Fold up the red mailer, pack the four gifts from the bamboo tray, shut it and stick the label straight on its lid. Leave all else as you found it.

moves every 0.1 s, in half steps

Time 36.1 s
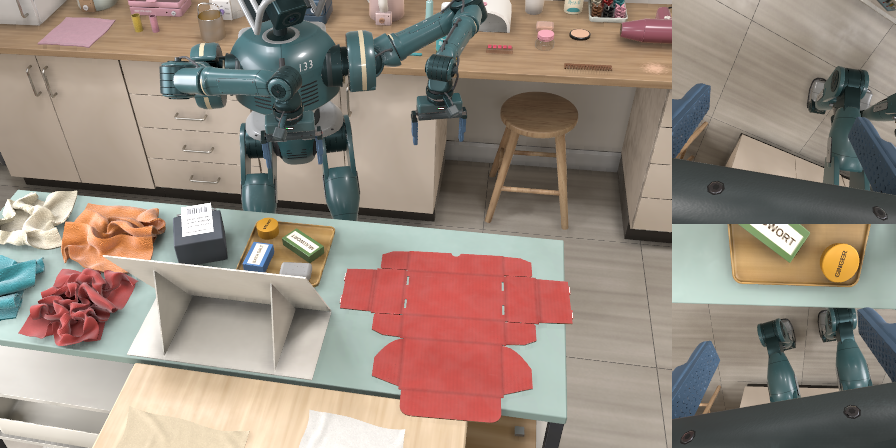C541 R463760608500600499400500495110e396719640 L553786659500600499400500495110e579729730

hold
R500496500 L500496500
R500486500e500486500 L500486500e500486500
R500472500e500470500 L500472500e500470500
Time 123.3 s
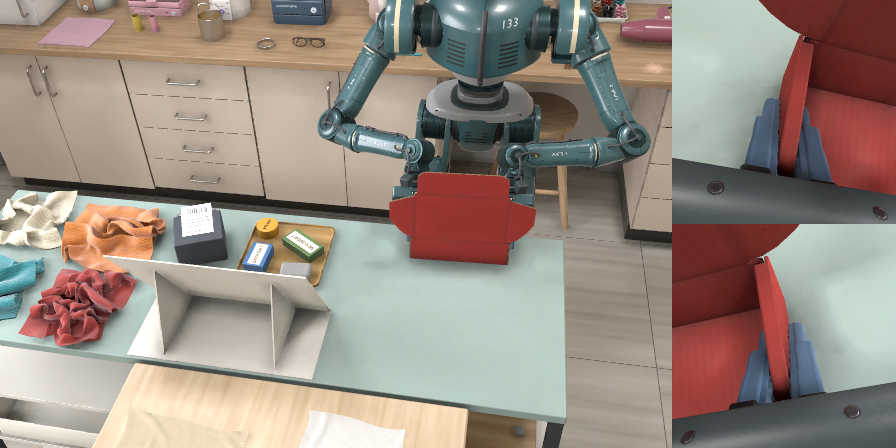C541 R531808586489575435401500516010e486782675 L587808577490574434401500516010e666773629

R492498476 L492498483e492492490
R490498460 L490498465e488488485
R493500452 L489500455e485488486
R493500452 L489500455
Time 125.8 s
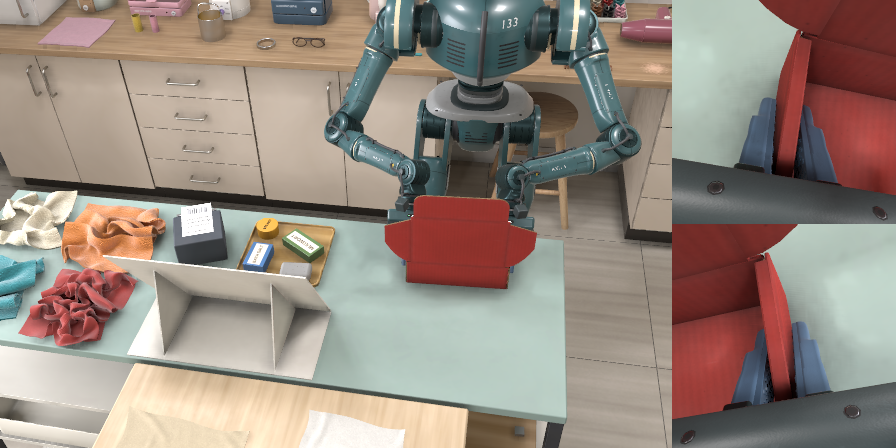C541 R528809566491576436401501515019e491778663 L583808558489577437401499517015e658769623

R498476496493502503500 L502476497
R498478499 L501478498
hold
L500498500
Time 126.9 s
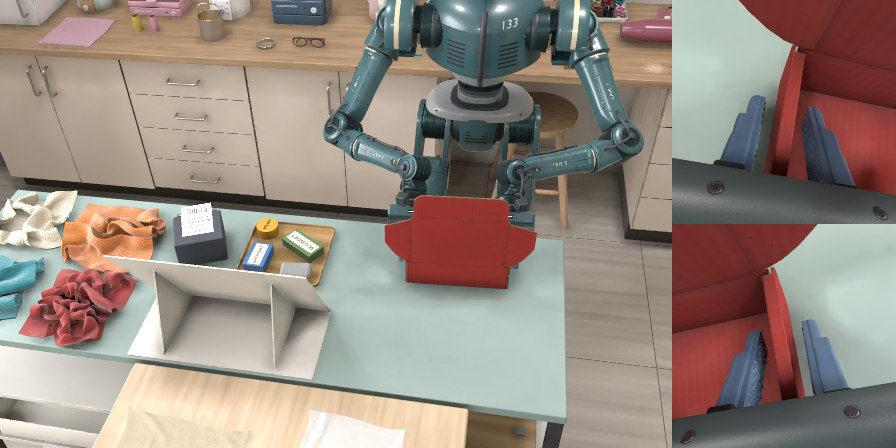C541 R528805566490574434401500516030e491778663 L583805557489574434401500516031e658768622

hold
R500500500
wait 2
R503472521513500499504 L505468525514500497503
R505444547525500495540 L511438548528500494510
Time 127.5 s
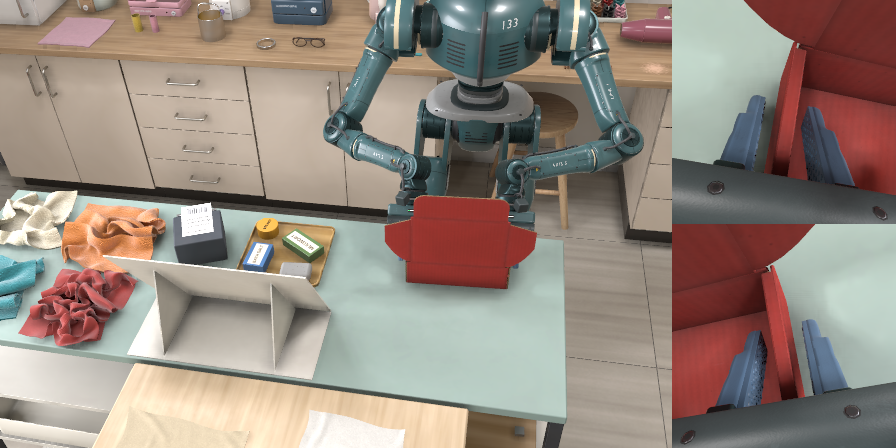C541 R528804567490577436401500516030e490777663 L583803559490577437401500516032e659767622

R504432560532500495540 L523422556536506493500
R499438567538500494540 L535426552541512489500
R492442571542500494533 L552434544544520488500
R484448576545498494500e475456479 L568444542542528487500e543454490
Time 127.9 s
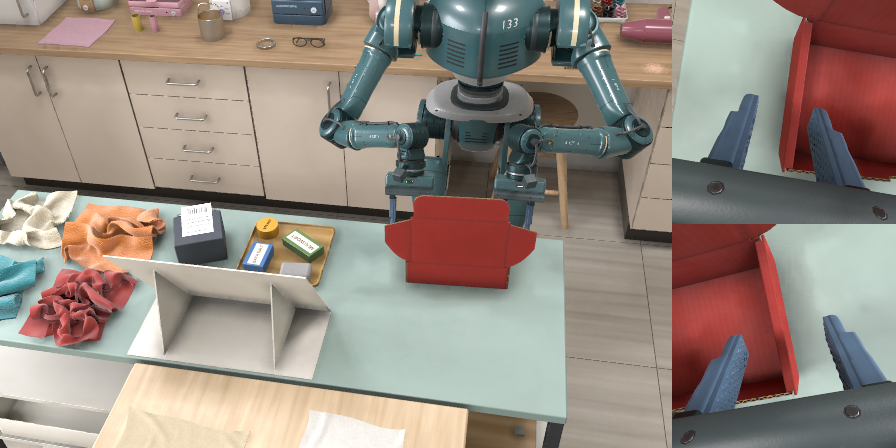C541 R527790581493590458401500516065e488771658 L590788570491592461403501524041e662759618

R478452581548500493500e459438483 L579464547531530489500e563466506
R477456578546500492500e454434486 L581480556519528493500
R485472552530500494500e471456493 L582494561512524496500
L581498563509524497500
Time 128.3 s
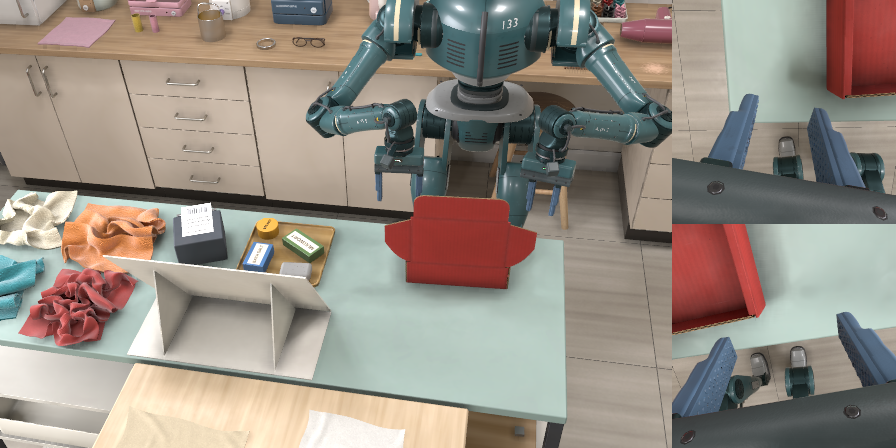C541 R523781595498599484401500515080e480760656 L606782581489597478410500543041e677755622

R498500503504500501500 L581502563507524497500
L574502558505522496500
L549500539
L516500515503504499500
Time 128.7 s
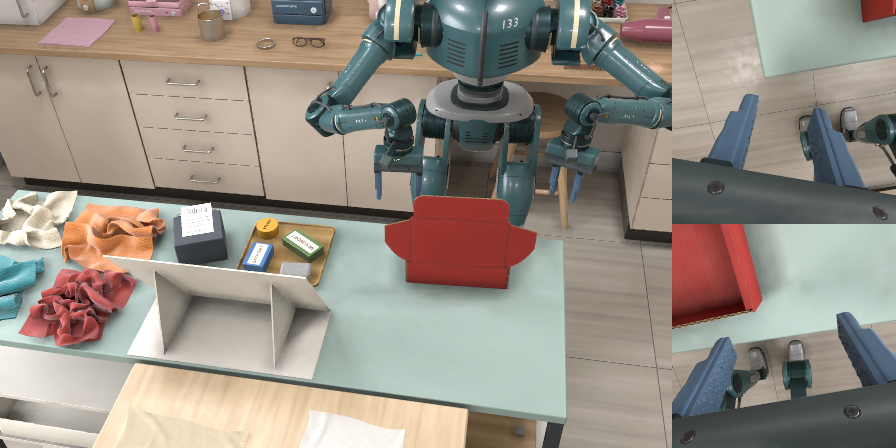C541 R523781596498599486401500515080e480760655 L620782593489598482417500556041e692751632

hold
hold
B501499500
B508495500
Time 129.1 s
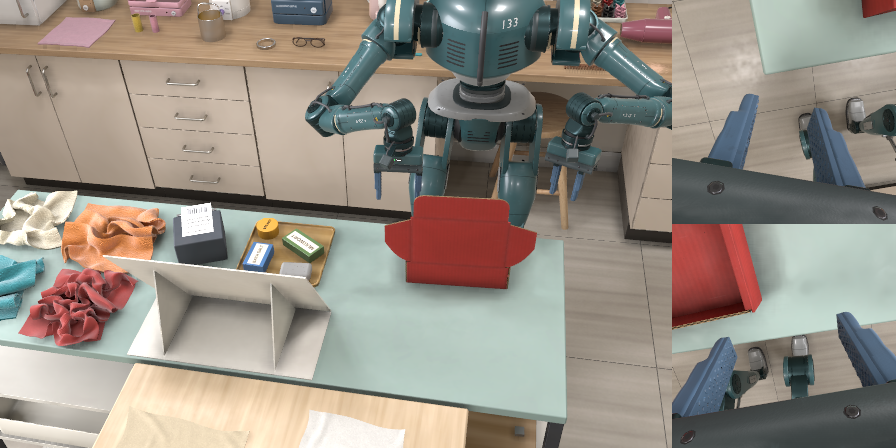C541 R523781596498599486401500515080e480760655 L620782593488598483417500556041e692751632

B520487500
L499502497 B531479500
B535477500
B530481500
